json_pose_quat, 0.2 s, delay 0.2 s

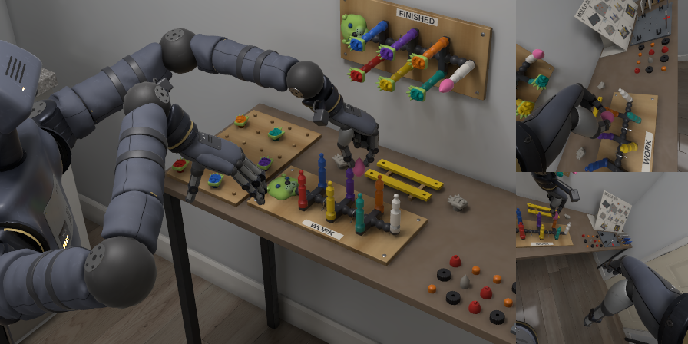R 433 -88 325, 0 0 -100, 100 0 0, 96, tips 15 -12 123, 21 106 124, 4 106 125, -13 107 122, -28 104 102. L 704 181 174, -1 0 -100, -100 0 1, 6, tips 15 -32 124, 15 -61 126, 6 -45 63, -10 -42 56, -22 -41 51. Base. Camera 485 -1261 1205, 1 81 -58, 100 -5 -7
{"right": {"position": [0.433, -0.088, 0.325], "rotation": [0.000, 0.707, 0.707, 0.000], "gripper": 0.096, "thumb": [0.015, -0.012, 0.123], "index": [0.021, 0.106, 0.124], "middle": [0.004, 0.106, 0.125], "ring": [-0.013, 0.107, 0.122], "little": [-0.028, 0.104, 0.102]}, "left": {"position": [0.704, 0.181, 0.174], "rotation": [0.002, 0.707, -0.707, -0.003], "gripper": 0.006, "thumb": [0.015, -0.032, 0.124], "index": [0.015, -0.061, 0.126], "middle": [0.006, -0.045, 0.063], "ring": [-0.010, -0.042, 0.056], "little": [-0.022, -0.041, 0.051]}, "base": [0.000, 0.000, 0.000]}

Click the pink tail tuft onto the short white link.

{"right": {"position": [0.433, -0.088, 0.324]}, "left": {"position": [0.765, 0.136, 0.164], "rotation": [-0.001, 0.708, -0.707, 0.000], "gripper": 0.000, "thumb": [0.017, -0.052, 0.117], "index": [0.019, -0.042, 0.118], "little": [-0.021, -0.042, 0.051]}}
